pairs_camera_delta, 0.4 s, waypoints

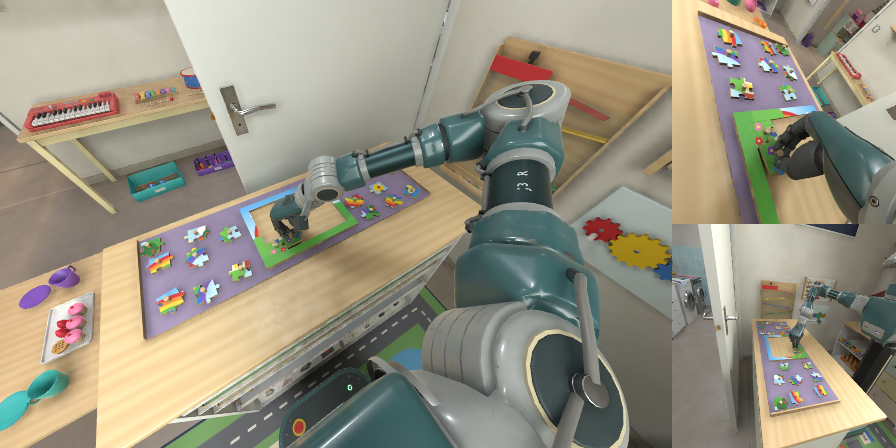R -123 25 609, 1 63 77, -96 -20 17, 3, tips 15 37 125, 24 57 126, 7 53 126, -10 41 61, -22 40 55. Base. Camera 541, 0 -62 -78

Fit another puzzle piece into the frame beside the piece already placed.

position x=+2 y=+0 z=+0 rotation rx=-0.9 ry=+2.2 rz=+0.8 grip=-3 thumb thumb_x=+1 thumb_y=+7 thumb_z=-2 index index_x=-1 index_y=-4 index_z=-1 middle middle_x=+0 middle_y=-2 middle_z=-1 ring ring_x=+0 ring_y=+0 ring_z=+0 little little_x=+1 little_y=+0 little_z=+1 | base forward=+0 left=+0 turn_left=+0.0
